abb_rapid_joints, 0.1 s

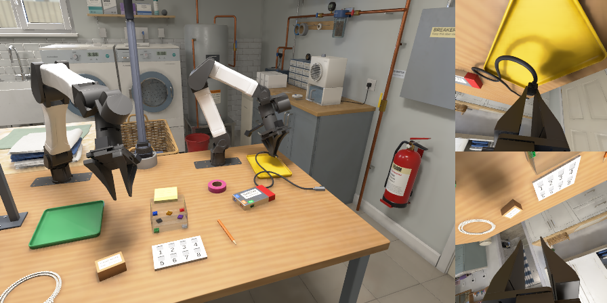R joints 37 21 79 38 112 39, 485 -29 160, 72 6 -70, 10 98 19, 34. L joints -80 -21 137 46 62 -50, 149 510 64, 51 20 -84, -41 91 -4, 15. Camera 1089 74 523, -88 23 -41, 25 97 1
T_ROB_R: MoveAbsJ [37.0,21.5,79.0,38.3,112.3,39.2], vmax, fine, tool0;
T_ROB_R: g_MoveTo 34.1;
T_ROB_L: MoveAbsJ [-79.6,-21.2,136.6,45.7,62.3,-49.9], vmax, fine, tool0;
T_ROB_L: g_MoveTo 14.8;

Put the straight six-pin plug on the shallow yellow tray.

T_ROB_R: g_MoveTo 34.0;
T_ROB_L: MoveAbsJ [-80.0,-21.5,137.3,45.1,62.3,-49.9], vmax, fine, tool0;
T_ROB_L: g_MoveTo 4.8;
